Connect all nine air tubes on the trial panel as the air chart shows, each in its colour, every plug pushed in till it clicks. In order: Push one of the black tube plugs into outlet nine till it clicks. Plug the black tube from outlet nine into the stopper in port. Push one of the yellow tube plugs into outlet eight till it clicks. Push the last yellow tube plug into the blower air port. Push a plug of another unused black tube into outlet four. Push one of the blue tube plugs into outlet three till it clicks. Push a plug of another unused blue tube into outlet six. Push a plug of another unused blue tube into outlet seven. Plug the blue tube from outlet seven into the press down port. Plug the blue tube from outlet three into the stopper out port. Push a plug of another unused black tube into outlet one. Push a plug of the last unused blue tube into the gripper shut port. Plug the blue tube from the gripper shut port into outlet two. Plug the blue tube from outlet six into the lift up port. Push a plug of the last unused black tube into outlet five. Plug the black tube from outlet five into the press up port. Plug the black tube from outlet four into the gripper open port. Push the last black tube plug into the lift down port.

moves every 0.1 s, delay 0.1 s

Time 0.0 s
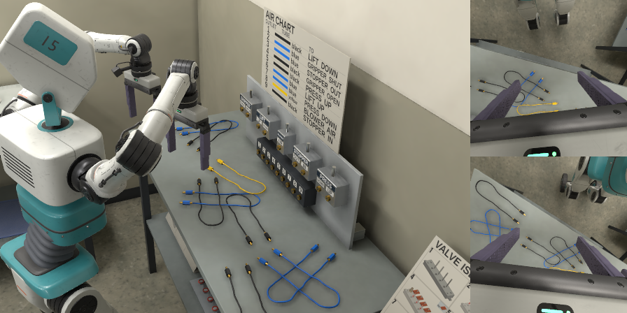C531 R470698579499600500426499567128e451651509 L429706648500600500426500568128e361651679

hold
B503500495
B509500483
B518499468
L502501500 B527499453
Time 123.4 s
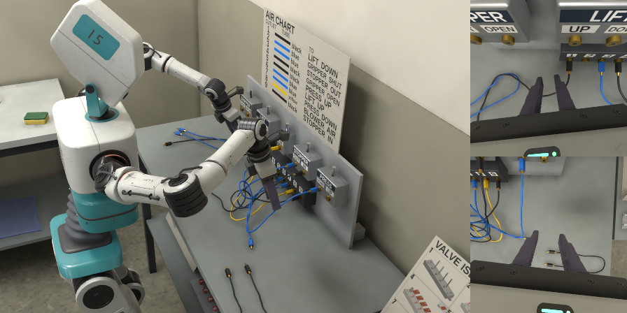C531 R533732573526596508527500404045e476676504 L505759718534591524559499419026e415676726

L468502533501471499500e486504510
L469503532501470500506
L470503531502470500500
L471503530502470500503e495509506
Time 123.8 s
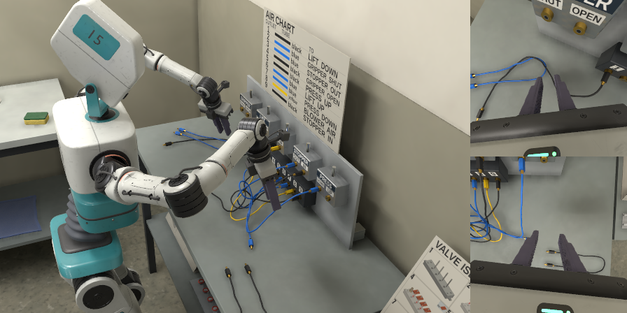C531 R533732572526596508527500404045e476676504 L491760732521590537587499451032e408677730

L472503530502470500500e496511506
L472504530502470500504
L472503530502470500500
L471503529502470501503
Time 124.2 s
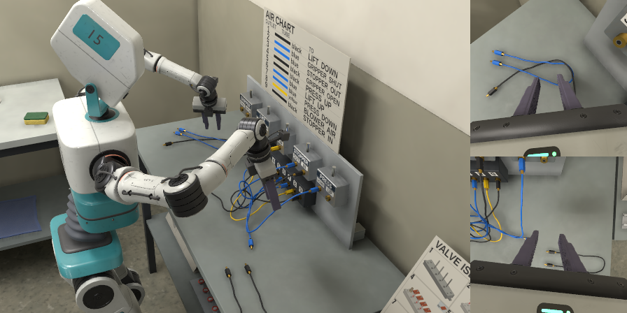C531 R533732573526596508527500404045e476676504 L478761745503589545600499495039e406680732

L471503530501470501500
L471503530502470501503
L470504531502471501500
L470505532502472501500
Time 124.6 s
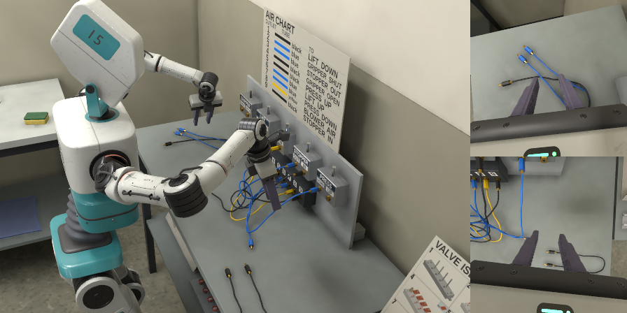C531 R533732572526596508527500404045e476676504 L465763758481588543592500540045e405683733

L469506533501473501500
L468508533501474501500
L470510531501478501500
L474513528501483501500
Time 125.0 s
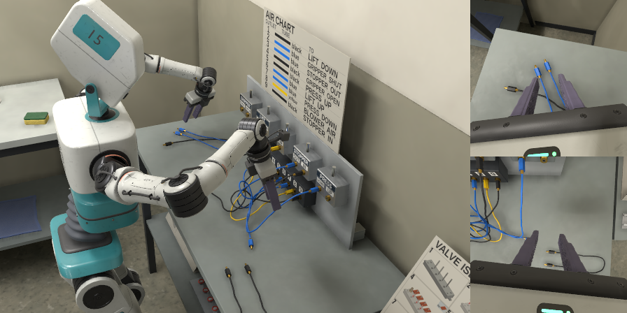C531 R533732572526596508527500404045e476676504 L451765772464587533567500574045e404687735

L482515519501489500500
L492515509501496500500
L498510502501499500500
hold
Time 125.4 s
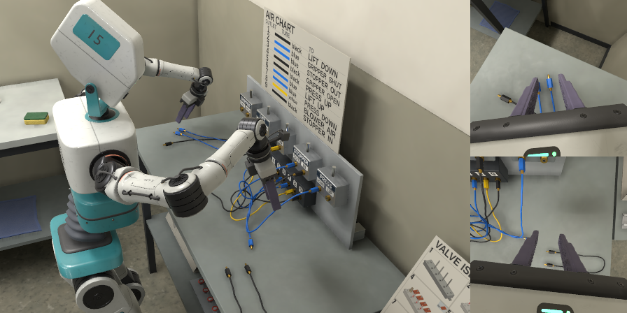C531 R533732573526596508527500404045e476676504 L442772780458587526553500585045e403692736

hold
hold
hold
L500500500500500500476
L500501500
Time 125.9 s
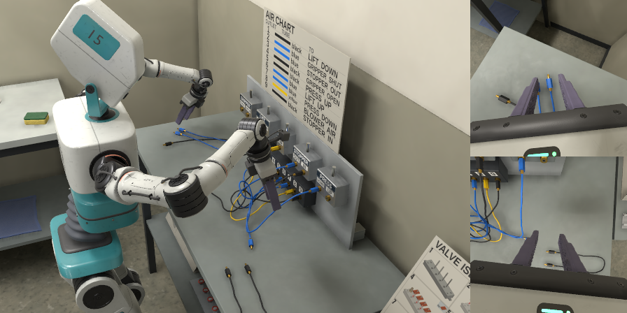C531 R533732572526596508527500404045e476676504 L442773780458587527553500585045e404692736

L500502500
L501504500
L501506500
L500508500500499500500
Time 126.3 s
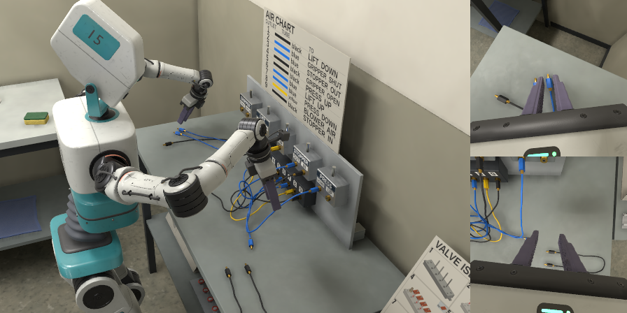C531 R533732572526596508527500404045e476676504 L442774780458587526552500585021e404693736

L500510500
L500512500500499500500
L500514500500499500500
L500514500500499500500
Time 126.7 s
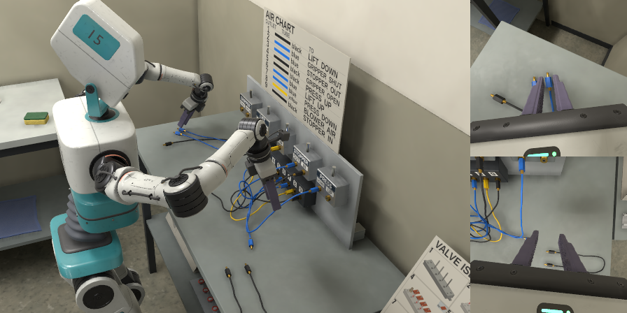C531 R533732572526596508527500404045e476676504 L442779780457587526551500586021e405695735

L500513500
L500510500
L501506500
hold
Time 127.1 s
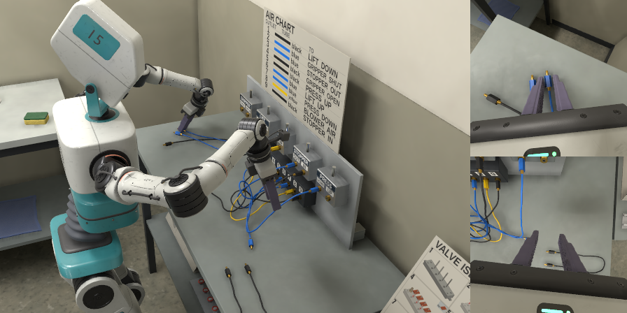C531 R533732572526596508527500404045e476676504 L442784780457587525551500586021e407698735

L500501499
L500500500500500500479
hold
hold
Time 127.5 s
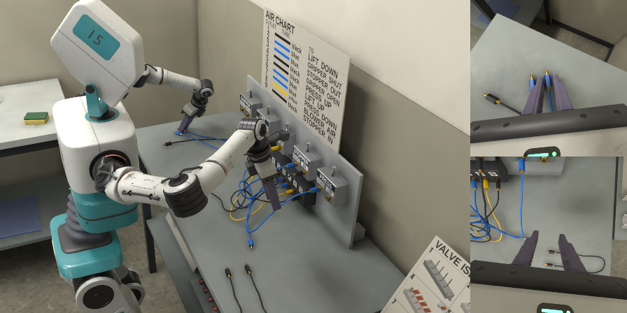C531 R533732572526596508527500404045e476676504 L442784780457587526551500586019e407699735

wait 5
L499501499
hold
hold
hold
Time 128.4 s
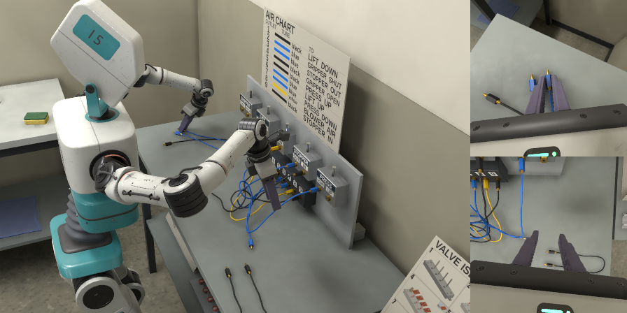C531 R533732572526596508527500404045e476676504 L442784780457587526551499586015e407698735

L500492499
L500481499500501500500
L503468497500508500500
L507460493500516500500
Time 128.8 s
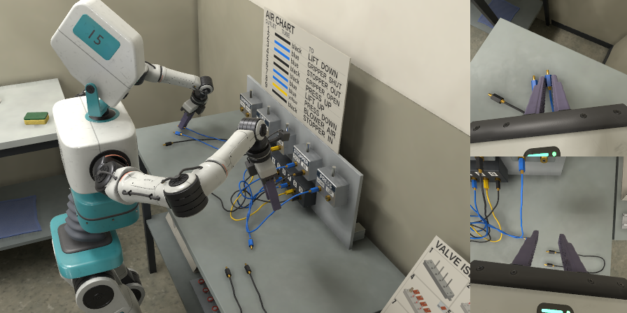C531 R533732573526596508527500404045e476676504 L443778779458587527553499585015e406696735

L512461489500522500500
L516467485500526501500
L519473482500529501500
L521476481500530501500
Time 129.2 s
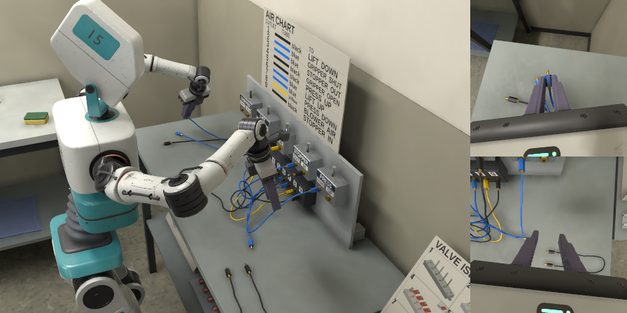C531 R533732572526596508527500404045e476676504 L449763774470586540579499561015e397687737

L521479481499530500500
L521482481499530500500
L520484481500530500500
L521485481500531500500
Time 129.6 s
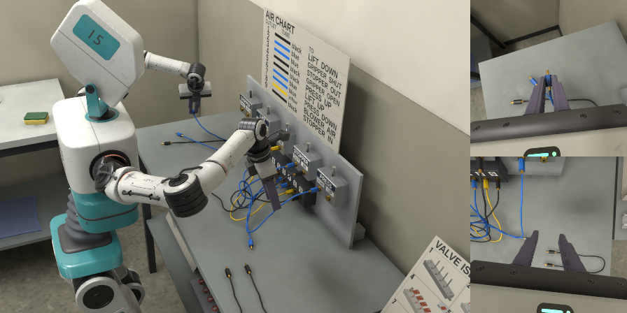C531 R533732572526596508527500404045e476676504 L458754766491586549598500519015e391682738

L522485480500531500500
L522486480500531500500e487495501
L522487480499531500500
L522487480499531500500
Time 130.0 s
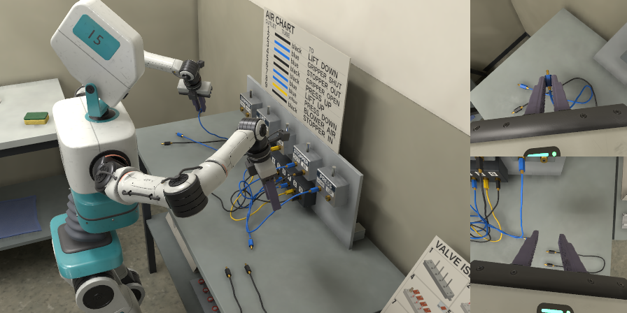C531 R533732572526596508527500404045e476676504 L468747757514586549596500472015e385681738

L523487479500531500500
L525487478500531500500
L527487478500530500500
L529489479500528500500e505495498
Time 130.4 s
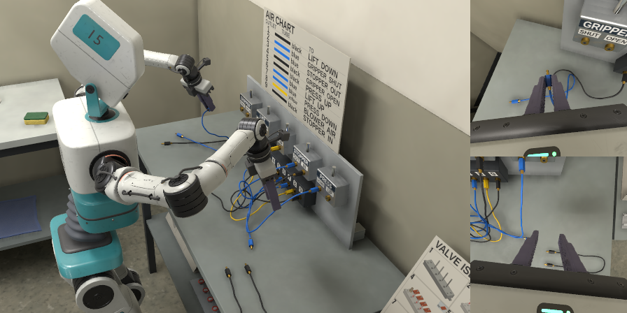C531 R533732572526596508527500404045e476676504 L479741748534586537573501431015e382681739

L532495483499526500500
L534501489499523500500
L532508499500514499500
L529510507500506499500
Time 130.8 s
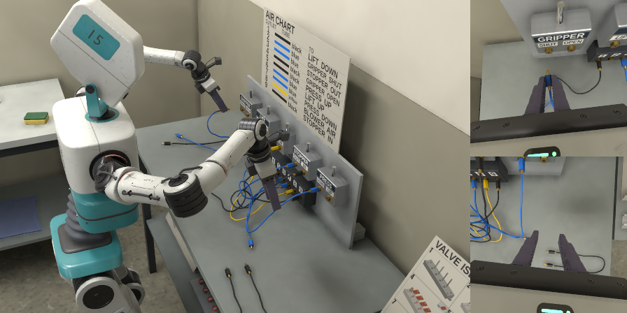C531 R533732572526596508527500404045e476676504 L493740743545587522543500410015e387680738

L521507508
L513503506
L506500503
hold
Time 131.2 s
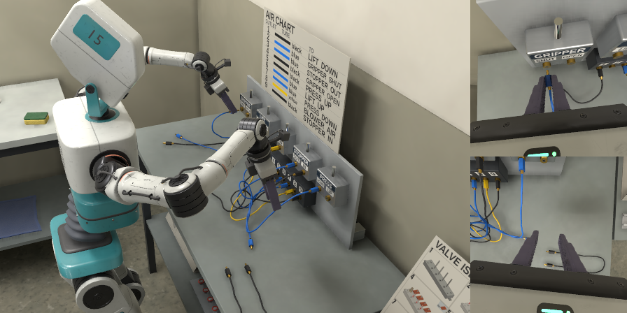C531 R533732572526596508527500404045e476676504 L501743746546587520541500409015e395681737

L500500500
hold
hold
hold
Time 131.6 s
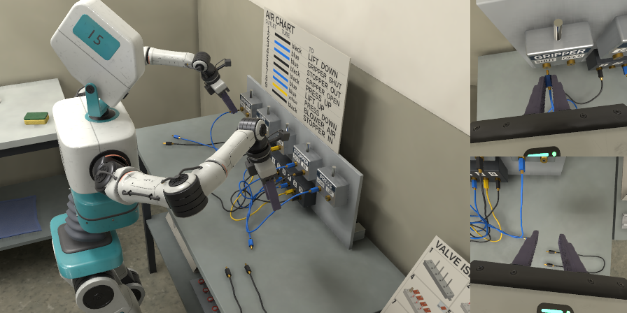C531 R533732572526596508527500404045e476676504 L501743746546586520541500409015e395681736

hold
L501499501500501500500
L502498501500501501500
L503499501
L505500502
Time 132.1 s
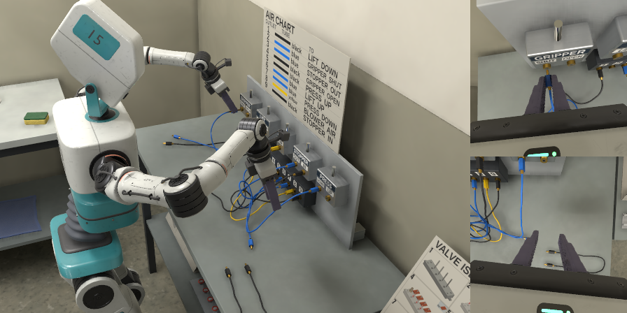C531 R533732572526596508527500404045e476676504 L501742746546587520540500408015e396681736

L508500503
L509499504
L511501504
L510501504
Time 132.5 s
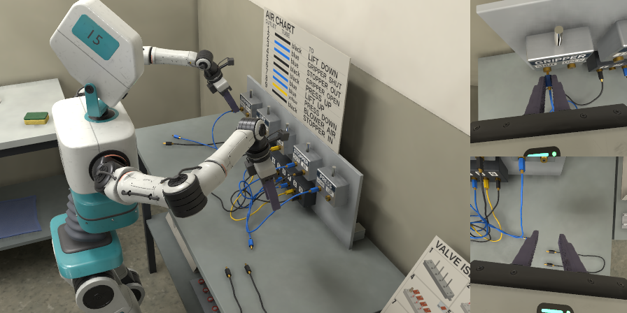C531 R533732572526596508527500404045e476676504 L504742747545587520540500408015e398681735

L510501504
L510501505
L508501504
L506501503
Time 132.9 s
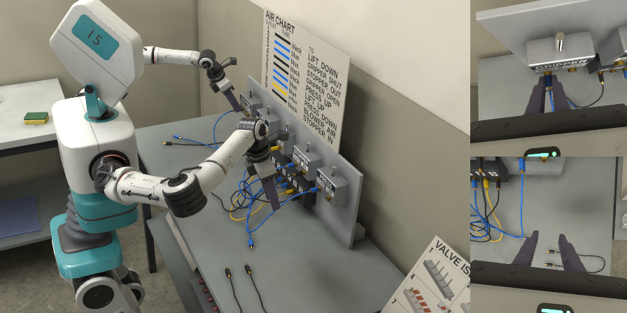C531 R533732572526596508527500404045e476676504 L505742748544588519540500408015e401681735

L502501501
L498501499
L497501499
hold
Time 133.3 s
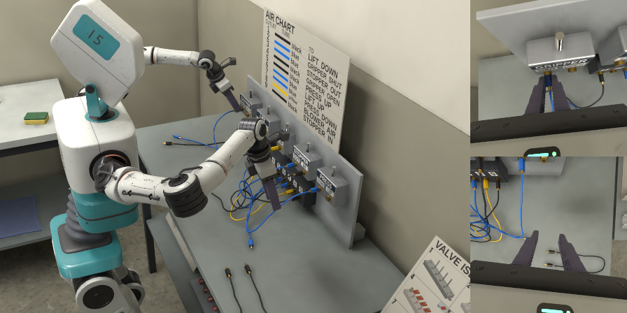C531 R533732572526596508527500404045e476676504 L505742748545587520540500408015e399681735

hold
L500499500500500500500
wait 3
L499500500500500500511
L498500499
hold
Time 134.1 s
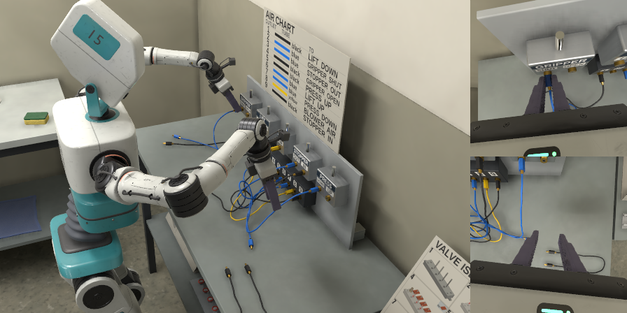C531 R533732572526596508527500404045e476676504 L505742748546586520540500408015e399681735

L497500499
hold
hold
hold
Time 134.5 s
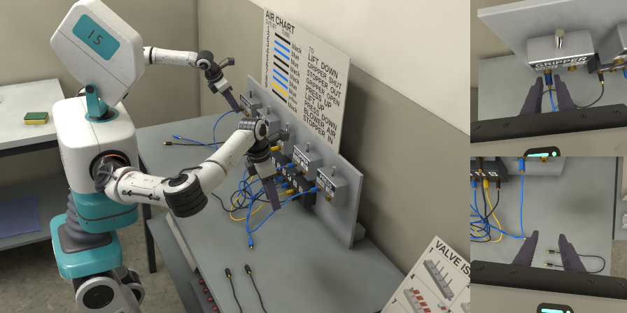C531 R533732572526596508527500404045e476676504 L504742747546586520540500408026e398681736

hold
L501500500
hold
L498497499
L493489498
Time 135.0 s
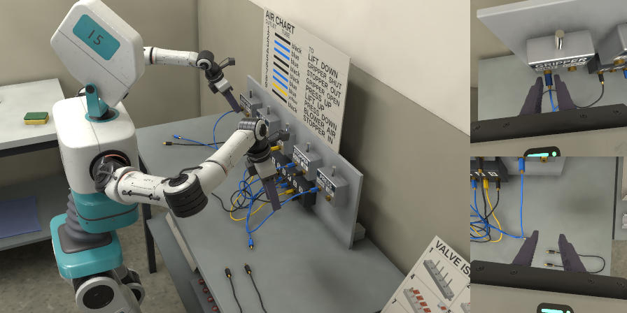C531 R533732572526596508527500404045e476676504 L505742747546587520540500408026e399681735

L483481498500498500500
L467477502500492500500
L456479507500485500500
L453485512499478500500
